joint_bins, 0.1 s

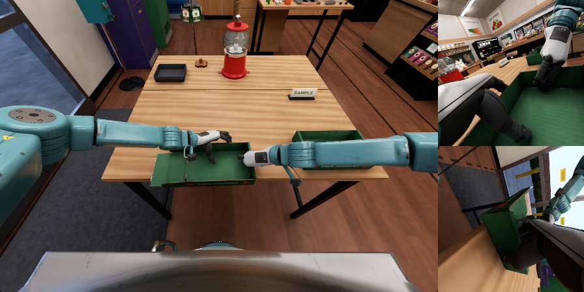R joints 79 47 -115 111 25 -19 1, 446 -119 888, 55 2 -83, -5 100 -1, 9, tips 17 35 123, 25 59 125, 5 59 124. L joints 79 26 -116 84 46 0 59, 481 -11 889, -10 -46 -88, -72 65 -26, 90, tips 17 4 123, 21 -95 126, 4 -106 125. Torso joints 376. Base. Head 0 54. Camera 118 0 1423, 59 0 -81, 0 -100 0

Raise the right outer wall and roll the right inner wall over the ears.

115 132 140 131 108 124 128 48 127 124 129 128 131 129 128 131 129 128 128 128 128 128 128 128 240 128 128 128 128 128 128 128 128 128 128 128 128 128 128 128
